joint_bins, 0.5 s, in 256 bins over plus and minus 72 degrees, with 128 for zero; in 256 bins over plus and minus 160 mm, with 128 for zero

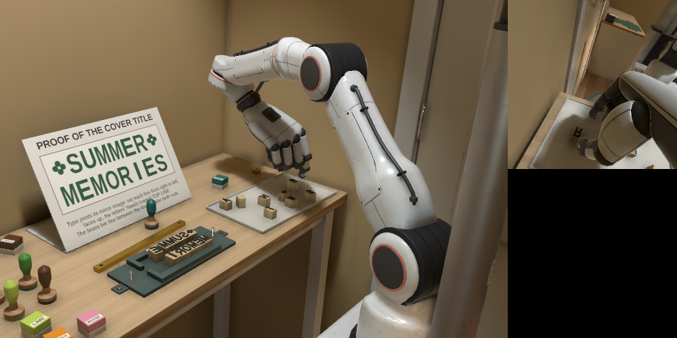R joints 19 40 68 -77 137 118, 538 -305 68, -5 -30 -95, -100 5 4, 28, tips 21 32 176, 22 101 178, 9 62 105, -14 57 94, -30 55 84. Torso joints 372. Base. Camera -209 731 571, 60 -71 -37, -75 -66 5

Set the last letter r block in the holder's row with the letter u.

130 131 126 130 125 128 53 128 128 128 128 128 128 128 128 128 128 128 128 128 128 128 128 128 128 128
